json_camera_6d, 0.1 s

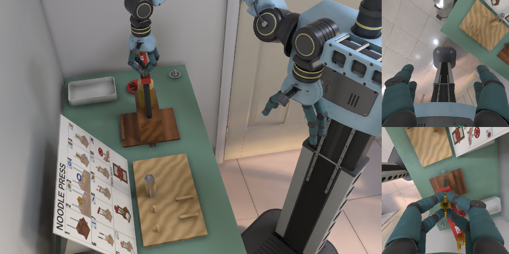R -153 -194 1241, -1 71 70, -99 -9 9, 0, tips 19 -7 129, 19 8 129, -19 7 129, -19 -7 129. L 241 -15 881, 0 71 71, -70 -50 50, 112, tips 19 66 131, 19 -66 131, -19 -66 131, -19 66 131. Base. Camera 1083, 1 -71 -71
{"right": {"position": [-0.153, -0.194, 1.241], "rotation": [-0.126, 0.696, -0.707, -0.992, -0.093, 0.085], "gripper": 0.000, "thumb": [0.019, -0.007, 0.129], "index": [0.019, 0.008, 0.129], "middle": [-0.019, 0.007, 0.129], "ring": [-0.019, -0.007, 0.129]}, "left": {"position": [0.241, -0.015, 0.881], "rotation": [-0.710, 0.495, -0.500, -0.704, -0.504, 0.500], "gripper": 0.112, "thumb": [0.019, 0.066, 0.131], "index": [0.019, -0.066, 0.131], "middle": [-0.019, -0.066, 0.131], "ring": [-0.019, 0.066, 0.131]}, "base": [0.000, 0.000, 0.000]}

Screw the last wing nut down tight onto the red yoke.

{"right": {"position": [-0.152, -0.194, 1.241], "rotation": [-0.672, 0.513, -0.534, -0.741, -0.475, 0.475], "gripper": 0.000, "thumb": [0.019, 0.021, 0.111], "index": [0.019, -0.032, 0.095], "middle": [-0.019, -0.032, 0.095], "ring": [-0.019, 0.032, 0.095]}, "left": {"position": [0.241, -0.014, 0.881], "rotation": [-0.710, 0.495, -0.500, -0.704, -0.505, 0.500], "gripper": 0.112, "thumb": [0.019, 0.066, 0.131], "index": [0.019, -0.066, 0.131], "middle": [-0.019, -0.066, 0.131], "ring": [-0.019, 0.066, 0.131]}, "base": [0.000, 0.000, 0.000]}
